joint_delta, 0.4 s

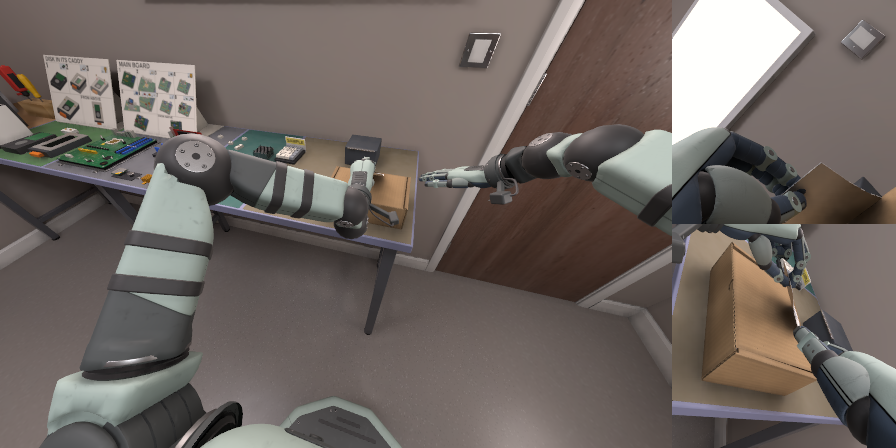R joints 130 31 56 79 35 -33 -70, 599 -116 916, 4 8 -100, 64 76 9, 25, tips 47 87 63, 22 121 81, 4 129 86, -15 121 82. L joints 123 15 55 103 55 69 5, 651 79 928, 84 -3 -53, -53 -14 -84, 0, tips 12 -39 103, 19 -47 105, 5 -49 103, -9 -36 47. Torso joints 523. Base. Head 16 45. Camera 133 22 1258, 68 20 -71, 28 -96 0

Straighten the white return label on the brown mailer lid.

R396378462208405313407499t501500500i500500499m499500500r500500500 L467507520513537538520500t500492497i499507497m499504498r500501501 B500500500
